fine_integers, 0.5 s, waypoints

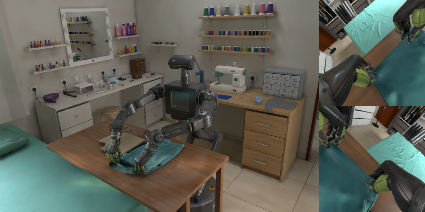R 684 -58 824, -8 10 -99, 96 28 -5, 0, tips 16 37 124, 22 50 126, 5 50 126, -12 47 122, -27 49 110. L 674 124 827, -9 -11 -99, -96 27 5, 0, tips 16 -38 124, 22 -54 127, 5 -53 126, -13 -47 122, -28 -49 110. Base. Camera 1533 998 1644, -72 -60 -34, -62 78 -5
68423,-5841,82401,-18087,-24140,-416,0,1626,3673,12446,2207,4999,12560,474,4972,12560,-1245,4658,12192,-2718,4931,10952,67409,12374,82675,18124,-23947,545,7,1598,-3812,12406,2202,-5376,12662,538,-5263,12618,-1261,-4696,12186,-2803,-4891,10952,0,0,0

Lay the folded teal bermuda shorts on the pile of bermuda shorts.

54532,-6676,93442,-18606,-24614,-2059,0,1830,6617,11154,1877,3181,11721,497,4132,12080,-1241,4732,12196,-2709,4926,10952,53156,11521,93954,18674,-24454,2065,0,1856,-6544,11137,1929,-3448,11837,486,-4345,12132,-1260,-4765,12184,-2794,-4932,10912,-3,-2,5
